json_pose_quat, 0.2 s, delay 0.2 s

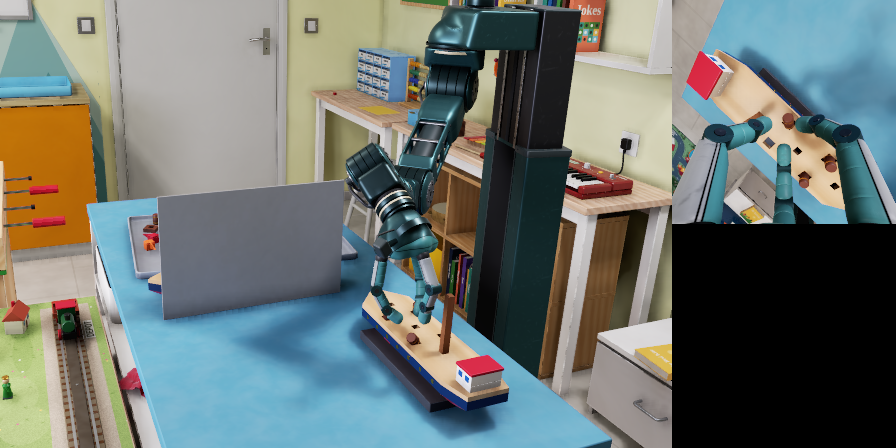R 338 574 116, -10 25 -96, 36 -89 -27, 33, tips 0 -25 153, 21 12 153, -21 12 152. Base. Camera 690 1544 624, -21 -92 -34, -98 21 3
{"arm": {"position": [0.338, 0.574, 0.116], "rotation": [0.136, -0.973, -0.186, 0.026], "gripper": 0.033, "thumb": [0.000, -0.025, 0.153], "index": [0.021, 0.012, 0.153], "middle": [-0.021, 0.012, 0.152]}, "base": [0.000, 0.000, 0.000]}

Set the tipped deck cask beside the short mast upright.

{"arm": {"position": [0.352, 0.563, 0.116], "rotation": [0.112, -0.943, -0.311, -0.018], "gripper": 0.025, "thumb": [0.000, -0.020, 0.151], "index": [0.017, 0.009, 0.151], "middle": [-0.017, 0.009, 0.151]}}
